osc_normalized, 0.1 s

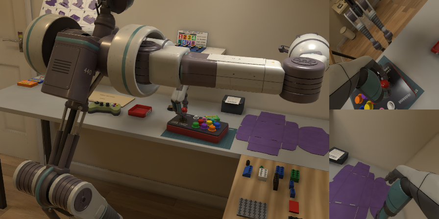R 714 -635 282, 0 1 -100, 99 -16 0, 119, tips 21 -14 152, 30 130 154, 6 130 155. L 600 -126 105, 46 -12 -88, 88 -5 46, 22, tips 27 -37 153, 34 -80 154, 8 -79 154. Base. Camera -881 -785 729, 83 43 -36, 48 -88 5

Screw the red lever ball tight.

[0.000, 0.000, 0.000, 0.000, 0.000, 0.000, -1.00, 0.000, 0.000, 0.000, 0.000, 0.000, 0.000, 0.000, 0.000, 0.000, -0.001, 0.001, 0.003, 0.001, 0.001, -0.036, 0.87, -0.009, 0.000, 0.000, 0.000, 0.000, 0.000, 0.000, 0.000, 0.000, 0.000, 0.000, 0.000]
